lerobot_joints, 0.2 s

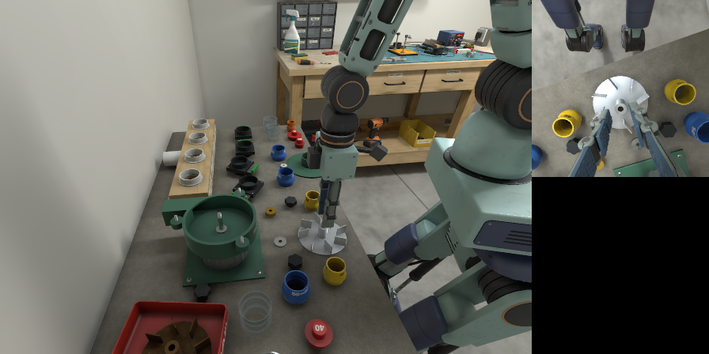R joints -6 21 6 140 -5 19 2, 328 64 78, 0 1 -100, -26 97 1, 32. Torso joints 377. Base. Camera 356 551 505, 18 -80 -57, -98 -21 -2
{"j1.pos": -6.1, "j2.pos": 20.5, "j3.pos": 6.1, "j4.pos": 140.4, "j5.pos": -5.5, "j6.pos": 19.3, "j7.pos": 2.0, "grip.pos": 23, "t1.pos": 376.5, "forward.pos": 0.0, "left.pos": 0.0, "turn_left.pos": 0.0}

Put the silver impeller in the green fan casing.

{"j1.pos": -6.4, "j2.pos": 21.5, "j3.pos": 5.8, "j4.pos": 140.2, "j5.pos": -5.7, "j6.pos": 18.6, "j7.pos": 2.3, "grip.pos": 23, "t1.pos": 376.4, "forward.pos": 0.1, "left.pos": -0.1, "turn_left.pos": 0.0}
